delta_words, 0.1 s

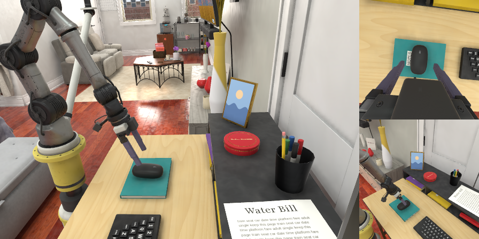R -159 460 697, 34 94 -2, -5 0 -100, 80. Camera 562, -2 43 90, 100 5 0

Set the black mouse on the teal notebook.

R left 6 up 32 tipaway 0
